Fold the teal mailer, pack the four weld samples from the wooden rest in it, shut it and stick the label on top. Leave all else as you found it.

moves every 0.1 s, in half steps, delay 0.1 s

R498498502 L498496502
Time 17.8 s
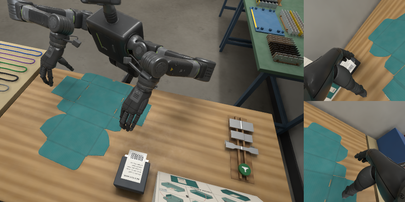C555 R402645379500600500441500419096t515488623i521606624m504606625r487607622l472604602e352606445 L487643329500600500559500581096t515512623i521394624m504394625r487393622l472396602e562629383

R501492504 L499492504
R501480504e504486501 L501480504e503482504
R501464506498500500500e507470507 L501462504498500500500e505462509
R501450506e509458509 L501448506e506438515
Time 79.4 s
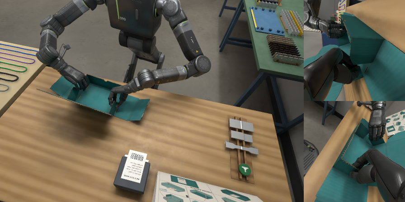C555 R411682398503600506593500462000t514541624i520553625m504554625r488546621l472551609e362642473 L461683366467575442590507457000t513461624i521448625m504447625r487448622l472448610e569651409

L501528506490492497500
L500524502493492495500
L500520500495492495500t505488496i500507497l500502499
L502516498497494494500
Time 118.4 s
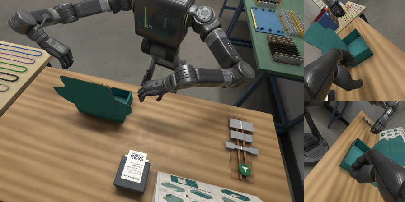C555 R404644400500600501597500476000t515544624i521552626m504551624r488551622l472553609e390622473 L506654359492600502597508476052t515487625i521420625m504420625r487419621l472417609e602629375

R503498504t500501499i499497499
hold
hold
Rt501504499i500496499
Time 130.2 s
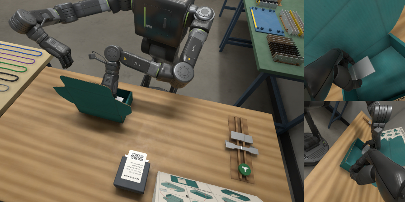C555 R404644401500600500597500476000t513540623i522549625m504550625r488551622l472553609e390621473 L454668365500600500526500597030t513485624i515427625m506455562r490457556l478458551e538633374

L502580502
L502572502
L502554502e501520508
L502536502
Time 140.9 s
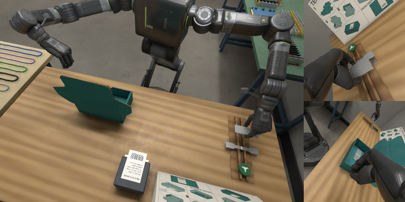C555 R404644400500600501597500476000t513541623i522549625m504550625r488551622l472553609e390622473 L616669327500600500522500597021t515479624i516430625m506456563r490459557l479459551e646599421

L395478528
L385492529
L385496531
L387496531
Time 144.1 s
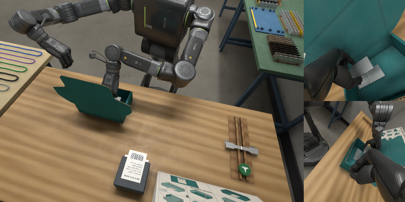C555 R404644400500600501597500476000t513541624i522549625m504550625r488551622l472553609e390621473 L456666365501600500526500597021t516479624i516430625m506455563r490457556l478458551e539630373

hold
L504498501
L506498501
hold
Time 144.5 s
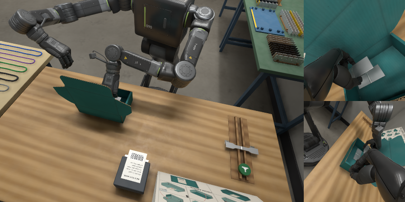C555 R404644400500600501597500476000t513541624i522549625m504550625r488551622l472553609e390621473 L456666365500600500526500597021t516479624i516430625m506455563r490457556l478458551e539630373

hold
hold
L502528502
L502560502
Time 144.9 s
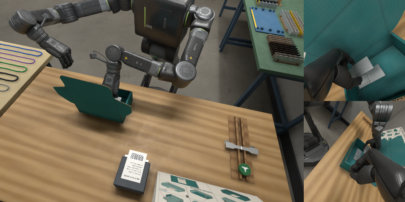C555 R404644400500600501597500476000t513541624i522549625m504550625r488551622l472553609e390621473 L456666365500600500526500597021t516479624i516430625m506455563r490457556l478458551e540630373

L504578501
L504572501
L504560501e505524507
L502542502
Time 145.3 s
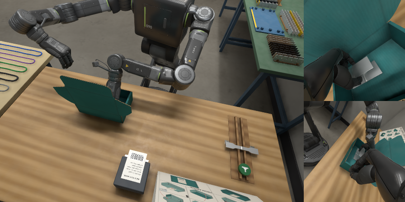C555 R404644400500600501597500476000t513541624i522549625m504550625r488551622l472553609e390621473 L456680365501600500526500597021t516479624i516430625m506455563r490457556l478458551e541637375

L502528500
L502522502
L502512502
hold
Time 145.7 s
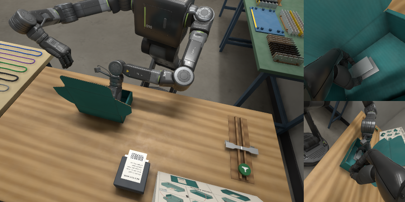C555 R404644400500600501597500476000t513541624i522549625m504550625r488551622l472553609e390621473 L456687365500600500526500597021t516479624i516430625m506455563r490457556l478458551e541640376

Lt500480495
hold
hold
Lt501490498i501510498
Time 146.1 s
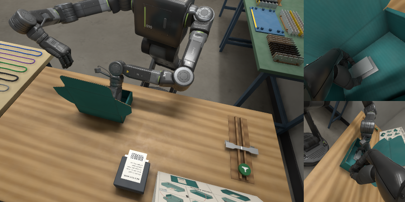C555 R404644401500600501597500476000t513541624i522549625m504550625r488551622l472553609e390621473 L456688365500600500526500597021t516479624i516430625m506455563r490457556l478458551e541640376

Lt501500500i500501500
Lt501501500i500499500
Lt500501500i500499500
Lt500502500i500498500
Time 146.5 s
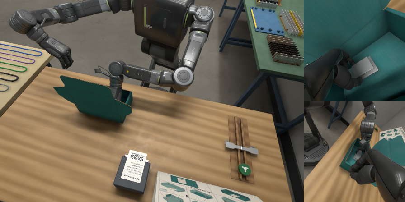C555 R404644400500600501597500476000t513541624i522549625m504550625r488551622l472553609e390621473 L456688365500600500526500597024t516480624i516428626m506455563r490457556l478458551e541640376

Lt500503500i500498500
Lt500509500i500491500m500501504r500501504l500501503
Lt499509500i500492500m500502507
Lt499505500m500502508r500502507l501502506
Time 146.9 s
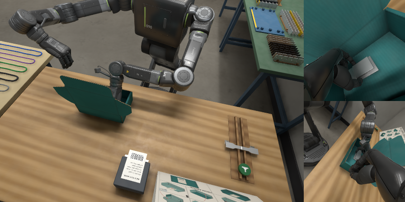C555 R404644400500600501597500476000t513541624i522549625m504550625r488551622l472553609e390621473 L456688365500600500526500597029t516484624i516425626m506456563r490457556l478458551e541640376

Lt499501500m500500506r500500504l500501503
L504480499t499499500i499500500m500499505r500499503
L504446499r500500502l500500502
L502414500t500499500
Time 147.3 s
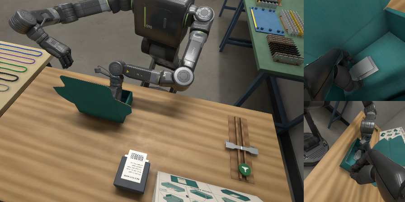C555 R404644400500600501597500476000t513541624i522549625m504550625r488551622l472553609e390621473 L456687365500600500526500597036t515489624i515419626m506457572r490458563l478460556e541640376

L502398502e490450485
L516400500r500501501l500500502e502450482
L542412496r500501501e527454476
L574438492r500501502e558454468
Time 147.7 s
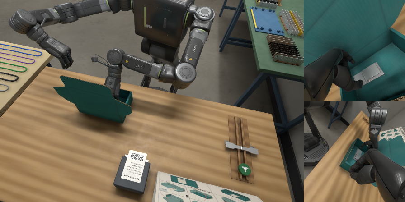C555 R404644401500600500597500476000t513541624i522549625m504550625r488551622l472553609e390621473 L457669365500600500526500597035t515488624i515419626m506456574r490459564l478460558e541631373

L598462491l501501501e587466468
L611484485t500505500i500494500e602486476
L614492479502502500500t500507500i500492500e611496485
L611496469502504500500e616498493
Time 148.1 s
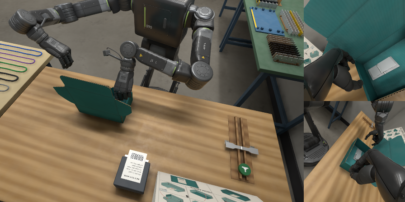C555 R404644400500600501597500476000t513541624i522549625m504550625r488551622l472553609e390621473 L474660362500600499526501597036t515489624i515418626m506456574r490460566l479461560e557625367

L610498459500506500500e619496502
L603500454500506498500e616496511
L602498448500506498500e615490519
L602500444500508500500e615488527
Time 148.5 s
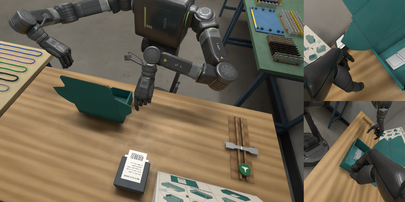C555 R404644400500600500597500476000t513541624i522549625m504550625r488551622l472553609e390621473 L496659355500600500529500596046t515495624i515411626m506456574r490460566l479461560e581624367

L601502442500508500500e611486534
L597502443500508500500
L598500445500508500500
L600500444500508500500
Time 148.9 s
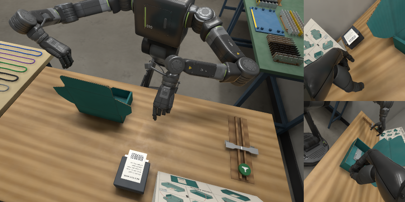C555 R404644400500600501597500476000t513541624i522549625m504550625r488551622l472553609e390622473 L516660343500600500535500594046t515495624i515411626m506456574r490460566l479461560e604622373

L598500445500506500500
L599500442500506500500
L597500443500508500500
L599500442500508500500
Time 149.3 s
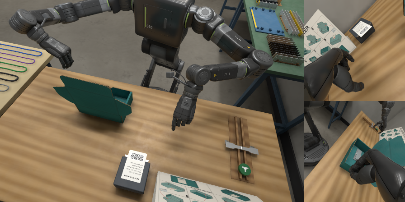C555 R404644400500600501597500476000t513541624i522549625m504550625r488551622l472553609e390622473 L536660331500600500540500592046t515495624i515411626m506456574r490460566l479461560e620619383

L600500444500508500500
L600500444500508500500
L598500445498508500500
L598502445498508500500
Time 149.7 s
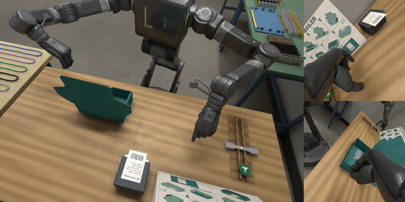C555 R404644400500600501597500476000t513541624i522549625m504550625r488551622l472553609e390622473 L557661319500600500545499589046t515495624i515411626m506456574r490460566l479461560e629616391

L596500445500508500500
L596500445500508500500e504488503
L596500445498508500500e500494500
L598498445498506500500
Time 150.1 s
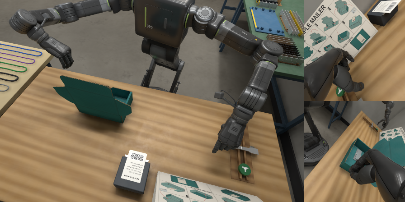C555 R404644400500600501597500476000t513541624i522549625m504550625r488551622l472553609e390622473 L577662307500600501550500587046t515495624i515411626m506456574r490460566l479461560e631614394

L596502447500508498500
L598504445500508498500
L594512445498508498500
Ri501502500 L583526453498508500500
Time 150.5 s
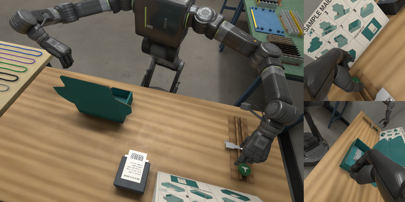C555 R404644400500600501597500476000t513541624i522549625m504550625r488551622l472553609e390621473 L597662296500600500555500584046t515495624i515411626m506456574r490460566l479461560e628615390

L562544466500508498500
L538542481500506498500
Rt500503499i500502500 L517524494
Ri500502500
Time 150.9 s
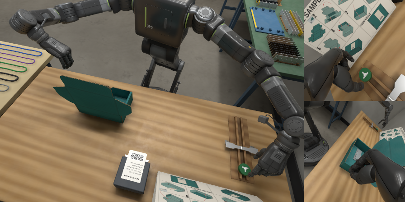C555 R404644400500600501597500476000t513541624i522549625m504550625r488551622l472553609e390621473 L610670288500600501559500581046t515495624i515411626m506456574r490460566l479461560e618619382

Ri500502500
hold
hold
hold
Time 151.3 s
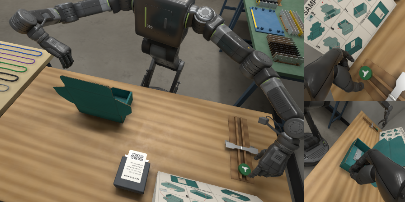C555 R404644400500600501597500476000t513541624i522549625m504550625r488551622l472553609e390621473 L611671288500600500559500581046t515495624i515411626m506456574r490460566l479461560e618620382

L496496503
hold
L497496504
hold
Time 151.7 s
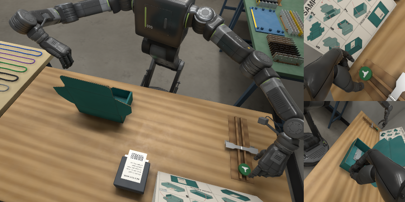C555 R404644400500600501597500476000t513541624i522549625m504550625r488551622l472553609e390621473 L611671287500600500559500581046t515495624i515411626m506456574r490460566l479461560e618620382

Ri500502500
Rt501504499 L500496502
L500500502
L498522502
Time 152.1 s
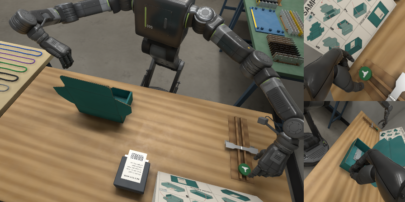C555 R404644400500600501597500476000t513541624i522549625m504550625r488551622l472553609e390621473 L611671287500600500559500581046t515495624i515411626m506456574r490460566l479461560e618620382

L499546504
L499554504
L501546504
L498536502
